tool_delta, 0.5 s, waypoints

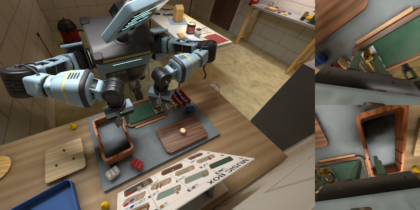R -144 560 367, -1 100 1, -88 0 -47, 36. L 31 609 509, 0 100 0, -95 0 31, 36. Base. Camera 681, 3 76 65, 100 -3 0

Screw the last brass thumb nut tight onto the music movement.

R500500500 L500500500500500372500 B500500500
